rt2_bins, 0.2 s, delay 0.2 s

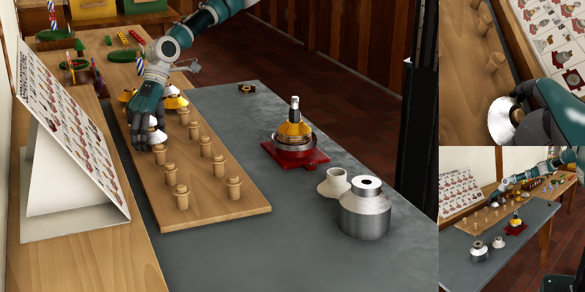R 635 -390 33, 3 0 -100, 95 31 3, 89, tips 15 -6 125, 24 97 125, 6 98 125, -10 40 65, -21 39 59. Base. Camera 1467 656 615, -65 -63 -42, -68 73 -4

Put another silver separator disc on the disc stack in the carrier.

0 128 128 128 128 128 128 27 128 131 128 128 126 128 128 126 128 128 128 128 128 128 128 128 128 128
